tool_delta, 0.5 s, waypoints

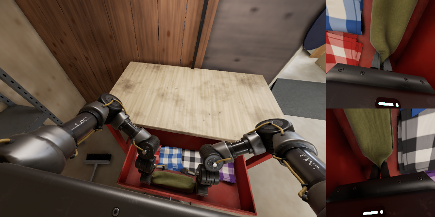R 181 770 100, -1 100 -7, 18 7 98, 5. L -77 769 148, -2 100 -7, -18 -7 -98, 6. Base. Camera 1458, 0 77 64, 100 0 0

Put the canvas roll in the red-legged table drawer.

R500500498500500500515 L499500499500500500508 B500500500
